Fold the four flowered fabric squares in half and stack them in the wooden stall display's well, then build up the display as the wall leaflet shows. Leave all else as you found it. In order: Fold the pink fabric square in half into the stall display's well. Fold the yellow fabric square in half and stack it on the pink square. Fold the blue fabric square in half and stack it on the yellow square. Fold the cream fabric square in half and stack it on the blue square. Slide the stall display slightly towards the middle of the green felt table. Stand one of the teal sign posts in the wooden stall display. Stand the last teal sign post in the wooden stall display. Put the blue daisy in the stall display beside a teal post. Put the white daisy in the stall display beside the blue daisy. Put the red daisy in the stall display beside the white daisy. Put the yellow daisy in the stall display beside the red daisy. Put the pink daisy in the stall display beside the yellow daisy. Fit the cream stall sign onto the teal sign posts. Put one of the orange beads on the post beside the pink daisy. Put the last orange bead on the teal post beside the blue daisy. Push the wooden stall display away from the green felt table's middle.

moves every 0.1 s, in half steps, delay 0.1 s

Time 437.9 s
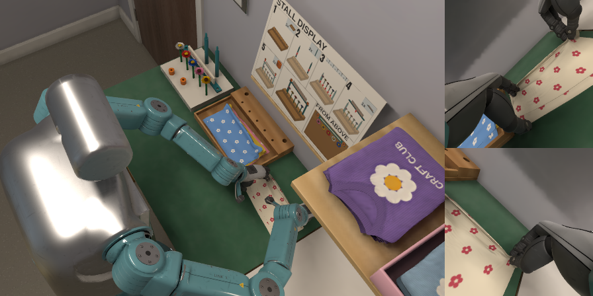C559 R571841384500600500586500552000t514534623i521545624m505544624e525769307 L533844417504600502414504449073t509489624i521400626m504403627e451780444

hold
hold
hold
Lt503501500m500501500
L500494500t506497500i500506501m500506500
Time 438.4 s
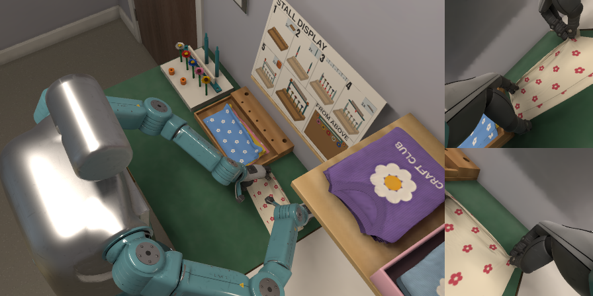C559 R571841384500600500586500552000t514534623i521545624m505544624e525769307 L533845417504600502414504449079t509489624i521395624m504394625e451780444

L502488502t505491500i500511501m500512500
L502482502498500502500t503489500i500512500m500512500
L502478502t501495500i500511500m500512500
L505478505498500502500t500496500i500511500m500512500
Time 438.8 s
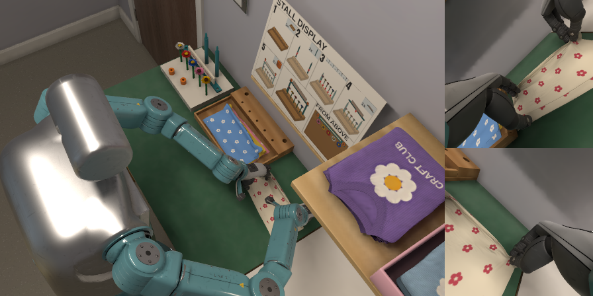C559 R571841384500600500586500552000t514534623i521545624m505544624e525769307 L533842417503600502414503448059t515480624i521407625m504406625e451779445

L510480510498498502500t500497500i500513500m500512500
L519484515499498504500t500498500i500512500m500512500
L524486520t500499500i500512500m500512500
L526490522498502502500t500503500i500503500m500504500
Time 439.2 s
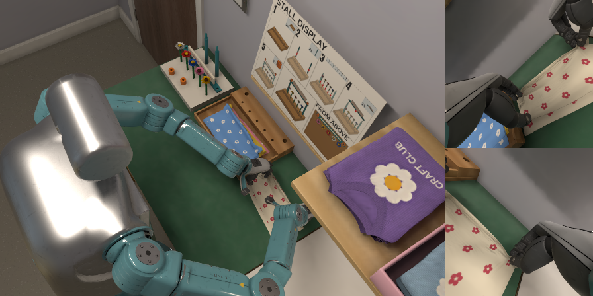C559 R571841384500600500586500552000t514534623i521545624m505544624e525769307 L536838420501600501415501448041t515478624i521422625m504421625e452777445

L526494522t501492498i500505499m500501499e513482496
L526498520t501500500i500503500m500502500
L524500518500500500500t500499500i500504500m500505500
L523500516m500504501
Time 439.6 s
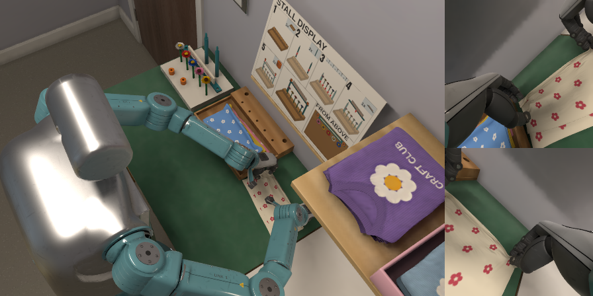C559 R571841384500600500586500552000t514534623i521545624m505544624e525769307 L540837424500600500414500448033t516474623i521427625m504424625e455773444

L521500517t500497500i500503500m500501500
L517502513t501485497i500510498m500504499
L514502512t500497500i500502500m500502500
L512502508t499505500i500497500m500501500
